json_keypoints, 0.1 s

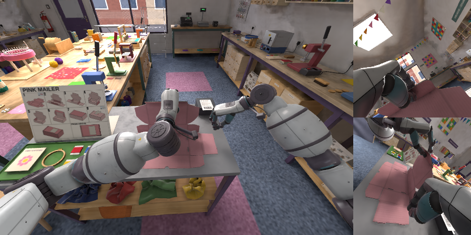R 673 -211 111, 2 9 -100, 33 94 9, 0, tips 20 55 151, 30 64 155, 7 61 153. L 697 19 251, 81 1 -59, -59 -1 -81, 0, tips 21 -48 152, 30 -66 154, 6 -67 155. Base. Head 0 42. Camera 197 0 603, 74 0 -67, 0 -100 0
{"right": {"points": [671.2, -222.2, 230.4, 670.0, -220.3, 110.0, 676.6, -201.5, 111.9], "thumb": [20.2, 54.9, 151.1], "index": [29.8, 64.3, 154.8], "middle": [6.6, 61.0, 152.9]}, "left": {"points": [600.5, 18.1, 321.7, 691.4, 19.3, 242.7, 703.2, 19.6, 258.8], "thumb": [21.1, -48.4, 152.3], "index": [29.8, -66.3, 154.0], "middle": [5.9, -67.1, 154.6]}, "base": [0.0, 0.0, 0.000], "head": [0.000, 0.733]}

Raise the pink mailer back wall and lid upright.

{"right": {"points": [670.5, -222.1, 230.3, 669.1, -220.5, 109.8, 675.9, -201.2, 111.8], "thumb": [25.1, 81.5, 138.5], "index": [28.6, 42.1, 144.3], "middle": [7.1, 53.3, 148.8]}, "left": {"points": [599.4, 17.6, 322.4, 690.2, 18.7, 243.4, 702.1, 19.0, 259.6], "thumb": [22.3, -60.2, 148.5], "index": [29.5, -58.5, 151.1], "middle": [6.1, -62.9, 152.9]}, "base": [-0.2, 0.0, 0.000]}
